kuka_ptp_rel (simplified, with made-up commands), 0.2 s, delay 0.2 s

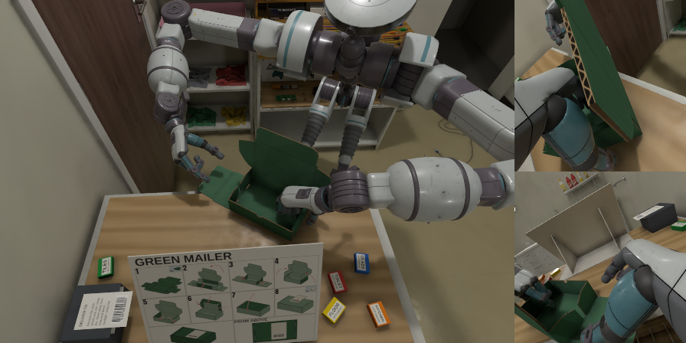R joints 83 92 -56 122 151 -24 -4, 623 -285 97, -4 88 -48, 99 10 9, 57, tips 22 5 153, 22 110 155, 9 54 93. L joints 140 43 -103 113 112 -49 -26, 645 7 36, -1 1 -100, -3 100 2, 46, tips 21 -13 153, 21 -103 154, 8 -54 93. Torso joints 242. Base. Camera 1091 73 818, -56 -24 -79, -40 91 1

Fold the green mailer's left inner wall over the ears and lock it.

R: PTP_REL {A1 1.09, A2 -1.99, A3 1.55, A4 -3.06, A5 -3.01, A6 -7.37, A7 -3.25}
R: GRIP(34.6)
R: SET_thumb({thumb_x -0.5, thumb_y 5.6, thumb_z 0.1})
R: SET_index({index_x 0.0, index_y -7.0, index_z 0.1})
L: GRIP(48.9)
